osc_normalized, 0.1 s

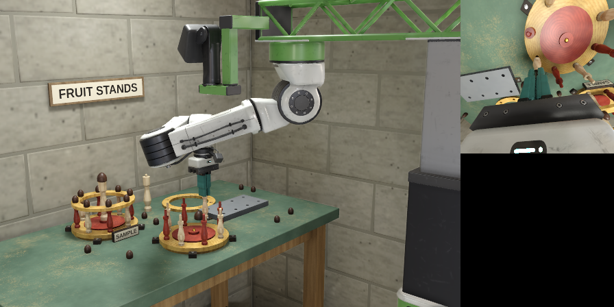R 737 -49 140, 0 0 -100, 0 100 0, 6. Base. Camera -462 1088 625, 67 -71 -21, -73 -69 -1

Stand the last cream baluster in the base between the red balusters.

[0.000, 0.001, -0.021, 0.000, 0.000, 0.000, 1.00, 0.000, 0.000, 0.000]
